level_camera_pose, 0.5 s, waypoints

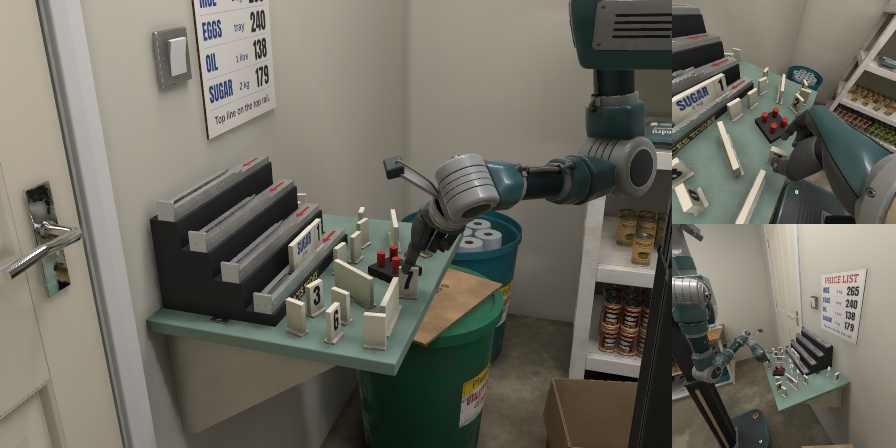R 103 458 979, -38 91 15, 24 -6 97, 18, tips 15 24 124, 15 70 125, 7 43 74, -10 40 66, -22 39 60. Base. Camera 1331, -1 37 93, 100 4 0
R526615495462591515524494597018t500500500i500500500m500500500r500500500l500500500 B500500500

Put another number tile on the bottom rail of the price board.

R526623495461591516526494596009t499506500i500493500m500501500
